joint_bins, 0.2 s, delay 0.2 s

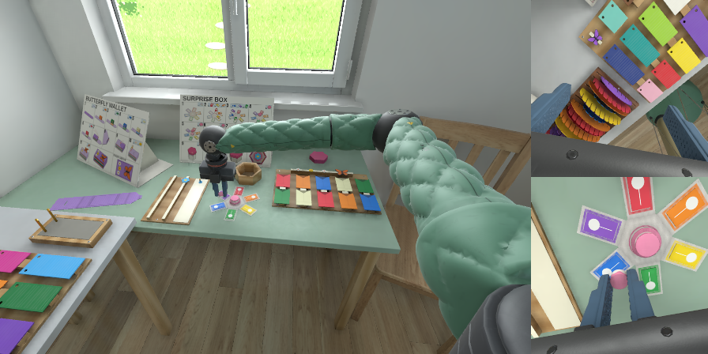R joints 83 42 -94 100 -97 82 -90, 791 -171 64, 0 0 -100, -52 -85 -1, 19. L joints -60 79 89 125 102 -116 27, 434 612 378, 0 0 -100, 0 -100 0, 110. Torso joints 561. Head -25 37. Camera 138 -34 624, 72 -34 -60, -43 -90 1

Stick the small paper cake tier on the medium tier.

128 131 128 128 128 128 125 35 128 128 128 128 128 128 128 255 128 128 128
